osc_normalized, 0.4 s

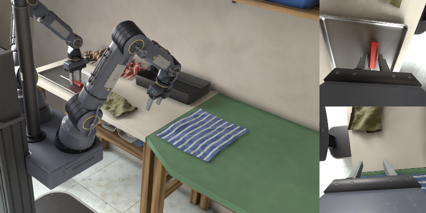R 413 -248 100, 0 34 -94, 100 0 0, 60. L 418 280 23, 0 0 -100, -100 0 0, 33. Base. Camera -753 -1172 919, 70 53 -49, 63 -77 7

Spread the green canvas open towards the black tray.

[-0.003, 0.012, -0.004, -0.019, 0.010, -0.014, -0.03, 0.003, -0.001, 0.036, 0.000, 0.000, 0.000, 0.41, 0.000, 0.000, 0.000]
